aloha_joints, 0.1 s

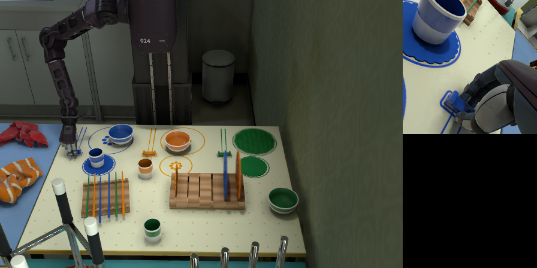R joints -35 58 -25 97 -31 -18 90, 230 -344 15, 0 0 -100, 100 3 0, 11, tips 13 27 104, 20 51 105, 5 51 105, -9 36 47, -18 35 43. Torso joints 812. Base. Camera 1623 184 1177, -79 0 -61, -1 100 1
[-0.605, 1.017, -0.444, 1.687, -0.547, -0.313, 1.565, 0.14, 0.013, 0.027, 0.104, 0.020, 0.051, 0.105, 0.005, 0.051, 0.105, -0.009, 0.036, 0.047, -0.018, 0.035, 0.043, 0.812, 0.000, 0.000, 0.000]

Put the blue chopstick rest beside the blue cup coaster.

[-0.610, 1.025, -0.442, 1.697, -0.543, -0.319, 1.566, 0.17, 0.013, 0.025, 0.104, 0.020, 0.053, 0.105, 0.005, 0.053, 0.105, -0.009, 0.036, 0.047, -0.018, 0.035, 0.043, 0.812, 0.000, 0.000, 0.000]
